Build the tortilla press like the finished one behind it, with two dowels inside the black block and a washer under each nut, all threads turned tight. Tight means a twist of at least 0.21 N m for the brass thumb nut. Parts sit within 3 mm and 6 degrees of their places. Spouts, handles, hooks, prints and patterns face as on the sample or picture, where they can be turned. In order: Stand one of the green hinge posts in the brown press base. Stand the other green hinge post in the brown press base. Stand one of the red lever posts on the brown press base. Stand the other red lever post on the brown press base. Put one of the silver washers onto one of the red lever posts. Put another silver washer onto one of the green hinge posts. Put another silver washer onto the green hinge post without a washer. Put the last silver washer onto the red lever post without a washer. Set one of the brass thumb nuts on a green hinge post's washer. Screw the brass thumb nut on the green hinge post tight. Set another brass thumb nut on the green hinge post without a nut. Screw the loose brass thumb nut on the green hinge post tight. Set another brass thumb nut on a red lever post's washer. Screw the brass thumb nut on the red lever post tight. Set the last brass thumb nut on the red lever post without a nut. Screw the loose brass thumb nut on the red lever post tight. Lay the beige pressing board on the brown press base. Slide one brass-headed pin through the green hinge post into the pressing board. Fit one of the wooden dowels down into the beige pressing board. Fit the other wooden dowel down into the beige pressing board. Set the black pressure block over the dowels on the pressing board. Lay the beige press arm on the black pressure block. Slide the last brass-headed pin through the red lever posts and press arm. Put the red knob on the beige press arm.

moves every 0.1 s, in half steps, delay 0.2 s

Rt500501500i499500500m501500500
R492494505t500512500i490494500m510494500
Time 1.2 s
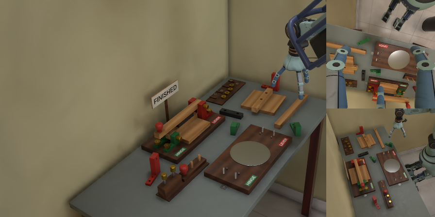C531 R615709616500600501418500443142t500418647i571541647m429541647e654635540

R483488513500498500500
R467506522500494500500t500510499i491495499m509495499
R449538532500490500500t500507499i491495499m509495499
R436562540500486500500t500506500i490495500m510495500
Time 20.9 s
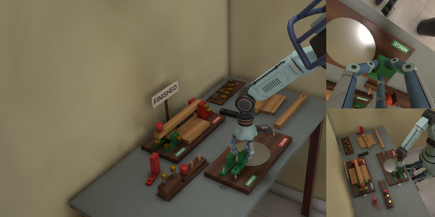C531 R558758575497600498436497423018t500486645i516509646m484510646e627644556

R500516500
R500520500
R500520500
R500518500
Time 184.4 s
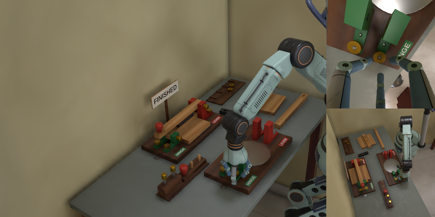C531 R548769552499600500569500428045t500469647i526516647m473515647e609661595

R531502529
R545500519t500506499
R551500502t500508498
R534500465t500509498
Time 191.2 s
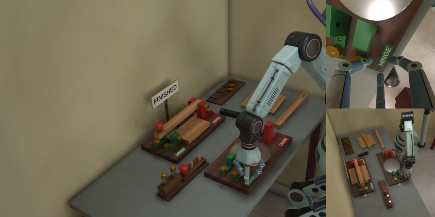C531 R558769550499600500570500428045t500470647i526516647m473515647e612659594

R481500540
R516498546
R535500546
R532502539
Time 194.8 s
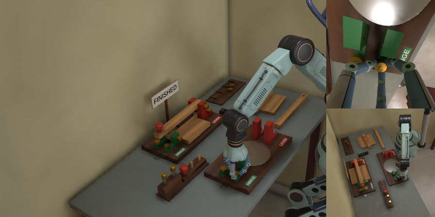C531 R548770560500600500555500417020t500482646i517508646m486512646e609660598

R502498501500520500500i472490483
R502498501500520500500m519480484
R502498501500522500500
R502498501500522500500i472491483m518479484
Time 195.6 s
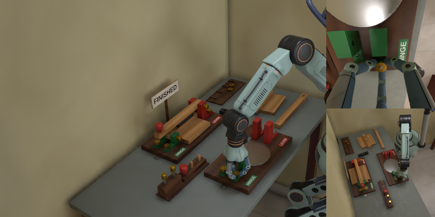C531 R548770560500600500528500404020t500482646i518507646m487512645e609660598

hold
Rt501520489m517476484
Rt500510495i485495493m511489493
Rt500501500i500499500m501500500
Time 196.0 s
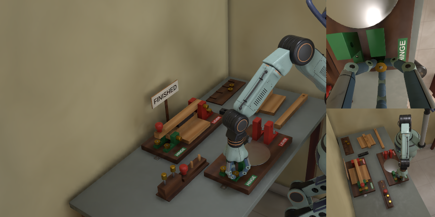C531 R548770560499600500526500403020t500482646i517508646m487512645e609660598

Rt500498500i502501500m498501500
Rt500496500i503502500m496501500
hold
hold
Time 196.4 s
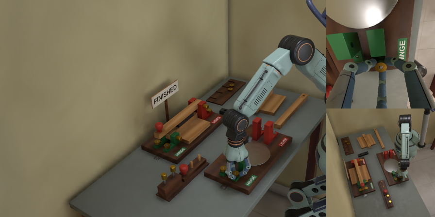C531 R548770560500600500526500403026t500479646i520508646m485514646e609660598

Rm499500500
hold
R500500500500492500500
R500500500500476500500t500499500i500502500m498499500
R500500500500458500500m497499500
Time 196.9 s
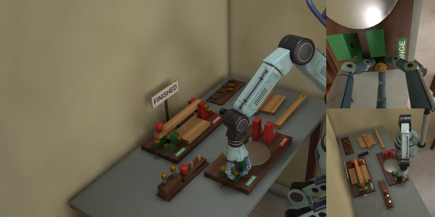C531 R548770560500600500528500404029t500477646i521509646m483514646e609660598

R500500500500444500500t500498500i500502500
R500500500500444500500
R500500500500452500500i500501500m499499500
R500500500500466500500
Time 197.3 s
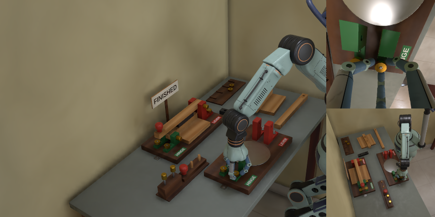C531 R548770560499600500561500421032t500476646i521511646m480513646e609660598

hold
hold
hold
Rt500504500i496498500m503498500
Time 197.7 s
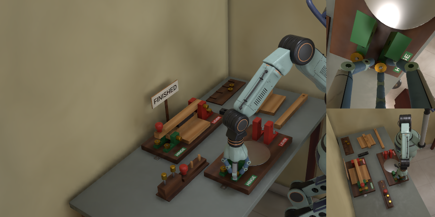C531 R548770560499600500572500431032t500475646i521512646m479512646e609660598

hold
Rt500504500
Rt500504500i496498500m503498500
Rt500504500i496498500
Rt500501500i499500500m500499500
Rt500509496i489494494m511494495
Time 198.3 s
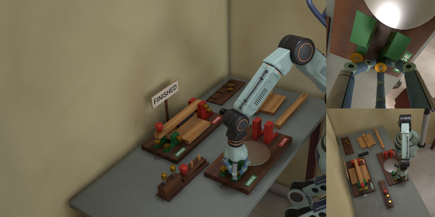C531 R548770560499600500572500430024t500480647i517510647m482510647e609660598

Rt500518491i478487486m522487487
Rt500524486i471483479m529484480
Ri472484480m528484480
R498498499500502500500t500522487
R498498499500506500500i473485481
R498498499499510502500t500521488
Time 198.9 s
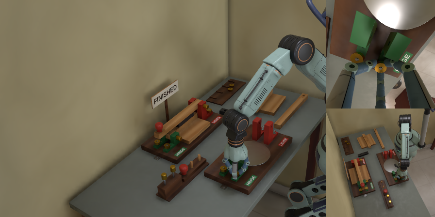C531 R548770560500600500571500430020t500482646i515508646m484509646e609660598

R498498499499510502500
R498498499500510500500
R498498499500512500500
R498498499500512500500i471487480m526483481
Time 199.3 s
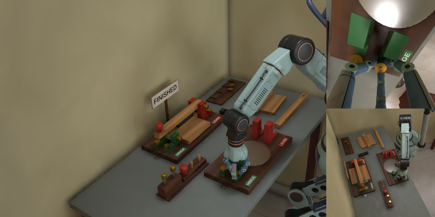C531 R548770560499600500566500425020t500483645i516507646m485510645e609660599

R500498500500510500500
R500498500500510500500i470489480m525482481
R498498499500512500500
R498498499500512500500
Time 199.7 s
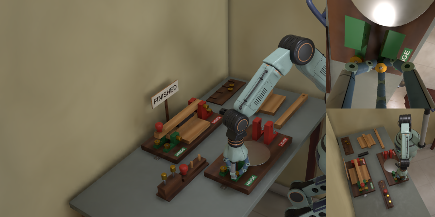C531 R548770560499600500559500419019t500483645i517506646m485511645e609660599

R500498500500512500500i469490480m524480481
R500498500500512500500
R498498499500512500500i469492480m524479481
R498498499500512500500
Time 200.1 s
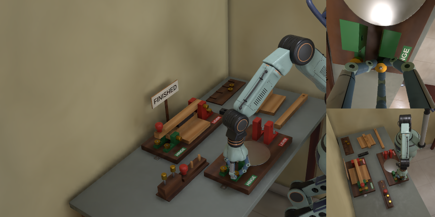C531 R548770560500600500552500415019t500483645i517505646m486512645e609660598

R500498500500512500500
R500498500500512500500i467494480m522477481
R498498499499512502500
R498498499499512502500
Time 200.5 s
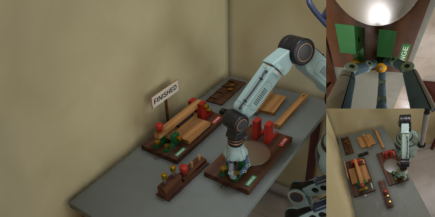C531 R548770560500600500545500411019t500483645i517505645m486512645e609660598

R498498499500512500500i466496480m522476481
R498498499500514500500m521475480
R498498499500514500500
R498498499500512500500i466497480m521474480
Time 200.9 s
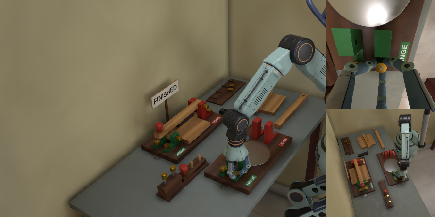C531 R548770560499600500537500407019t500483645i517505645m486513645e609660599

R498498499500512500500
R498498499500514500500t501520489i465499480m521473480
R498498499500514500500
R498498499500514500500t501520489m520472480
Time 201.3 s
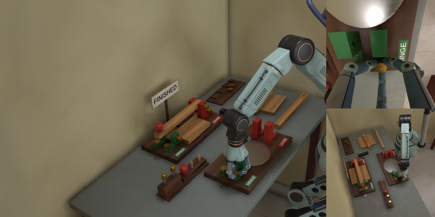C531 R548770560500600500529500404019t500483645i517505645m486513645e609660599

R498498499499514502500
R498498499499512502500t501520489i465500480m519471480
R498498499500506500500
Rt501520489i464502479
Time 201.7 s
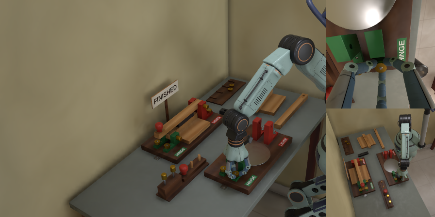C531 R548770560499600499521500402019t500483645i517505645m486512645e609659599

hold
Rt501520489m519470479
Rt501520489i464502480
Rt501520489m519470479
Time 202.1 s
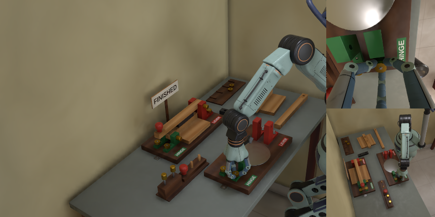C531 R548770560500600500521500402019t500483645i517505645m485512645e609660599

Rt501520489
Rt501520489i465502480m519470479
Rt501510495i481497491m511483491
Rt500501500i500499500m501500500
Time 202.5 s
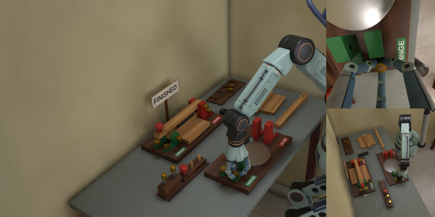C531 R548770560500600500522500402020t500483645i516506645m485511645e609660599

Rt500498500i502501500m498501500
Rt500497500i502503500m497501500
hold
hold
hold
